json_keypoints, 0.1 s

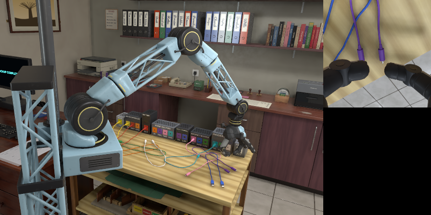R 815 110 888, 1 0 -100, 99 10 1, 20, tips 0 -23 158, 30 124 157, 0 20 160, -30 124 157. Base. Camera -9 -986 1565, 33 89 -31, 94 -34 4
{"arm": {"points": [813.5, 109.6, 1007.9, 794.8, 107.6, 887.7, 834.5, 111.6, 888.1], "thumb": [0.0, -23.0, 158.2], "index": [30.3, 124.3, 156.7], "middle": [0.0, 20.2, 160.1], "ring": [-30.3, 124.4, 156.9]}, "base": [0.0, 0.0, 0.000]}

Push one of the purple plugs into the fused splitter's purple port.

{"arm": {"points": [820.2, 95.7, 992.0, 801.4, 96.6, 871.9, 841.1, 94.7, 872.2], "thumb": [0.0, -23.1, 158.1], "index": [30.3, 124.5, 156.5], "middle": [0.0, 19.8, 160.0], "ring": [-30.3, 124.4, 156.8]}, "base": [0.1, 0.0, 0.000]}
